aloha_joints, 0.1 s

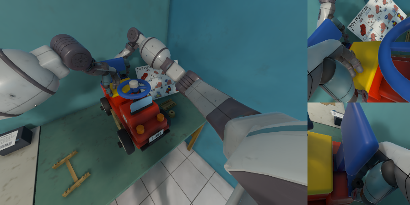R joints 95 35 -38 65 84 -90 -40, 883 -284 1081, -6 4 -100, 49 87 0, 12, tips 20 35 154, 25 80 155, 9 55 88. L joints 109 23 -73 104 65 -73 36, 701 -149 1099, 2 -2 -100, -71 70 -2, 43, tips 21 -26 153, 34 -90 154, 9 -90 154. Torso joints 451. Base. Head -36 41. Camera 197 -49 1415, 60 -45 -66, -59 -80 0
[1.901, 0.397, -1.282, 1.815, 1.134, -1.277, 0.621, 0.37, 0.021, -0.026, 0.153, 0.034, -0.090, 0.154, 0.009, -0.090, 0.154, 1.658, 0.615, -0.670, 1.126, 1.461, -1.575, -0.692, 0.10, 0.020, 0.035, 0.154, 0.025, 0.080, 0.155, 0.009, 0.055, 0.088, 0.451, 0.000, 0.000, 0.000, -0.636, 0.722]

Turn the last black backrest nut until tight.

[1.898, 0.391, -1.293, 1.801, 1.141, -1.287, 0.614, 0.37, 0.021, -0.026, 0.153, 0.034, -0.091, 0.155, 0.010, -0.092, 0.155, 1.662, 0.613, -0.672, 1.121, 1.459, -1.576, -0.694, 0.10, 0.021, 0.032, 0.153, 0.024, 0.082, 0.155, 0.009, 0.055, 0.087, 0.450, 0.000, 0.000, 0.000, -0.635, 0.722]
